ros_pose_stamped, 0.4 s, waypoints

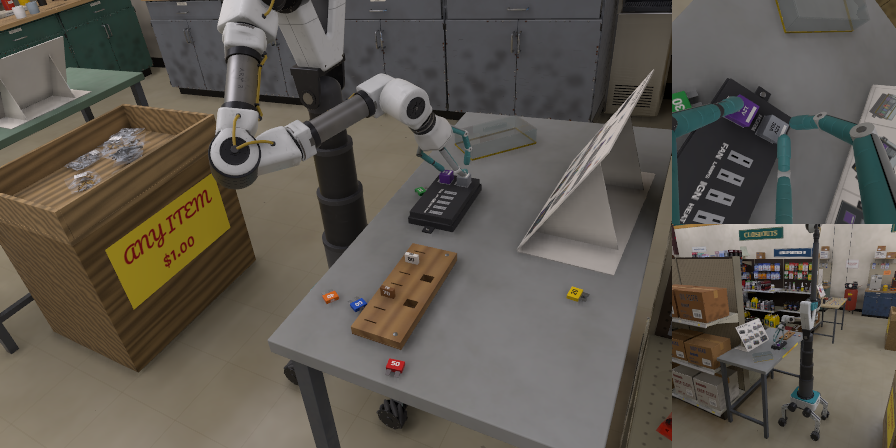R 413 -35 965, 17 58 -80, 97 3 23, 43, tips 0 -57 201, 12 7 199, -11 7 199. Base. Camera 884 -1143 1636, -52 65 -55, 83 54 -15
pose: {position: {x: 0.4126, y: -0.0346, z: 0.9650}, orientation: {x: -0.635, y: -0.704, z: -0.287, w: 0.136}}
gripper: {position: 0.0430}
thumb: {thumb_x: 0.0000, thumb_y: -0.0570, thumb_z: 0.2010}
index: {index_x: 0.0117, index_y: 0.0069, index_z: 0.1994}
middle: {middle_x: -0.0113, middle_y: 0.0066, middle_z: 0.1994}
base: {forward: 0.0000, left: 0.0000, turn_left: 0.000}

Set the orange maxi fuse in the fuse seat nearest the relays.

pose: {position: {x: 0.4118, y: -0.0336, z: 0.9890}, orientation: {x: -0.633, y: -0.705, z: -0.292, w: 0.130}}
gripper: {position: 0.0365}
thumb: {thumb_x: 0.0000, thumb_y: -0.0460, thumb_z: 0.1997}
index: {index_x: 0.0118, index_y: 0.0069, index_z: 0.1993}
middle: {middle_x: -0.0113, middle_y: 0.0065, middle_z: 0.1995}
base: {forward: 0.0002, left: -0.0002, turn_left: 0.000}
